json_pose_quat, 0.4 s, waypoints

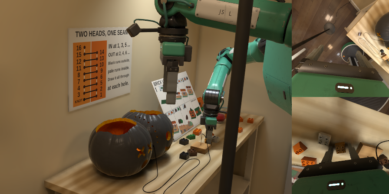R 304 -309 779, 0 0 -100, 9 100 0, 49. L 566 418 1164, 0 0 -100, 0 -100 0, 110. Base. Camera 636 1219 1345, -2 -97 -24, -100 1 5
{"right": {"position": [0.304, -0.309, 0.779], "rotation": [0.000, -0.043, -0.999, 0.001], "gripper": 0.049}, "left": {"position": [0.566, 0.418, 1.164], "rotation": [0.001, 1.000, 0.000, -0.001], "gripper": 0.110}, "base": [0.000, 0.000, 0.000]}

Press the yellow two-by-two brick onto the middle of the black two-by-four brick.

{"right": {"position": [0.304, -0.308, 0.778], "rotation": [0.002, -0.043, -0.999, 0.001], "gripper": 0.021}, "left": {"position": [0.566, 0.418, 1.163]}}
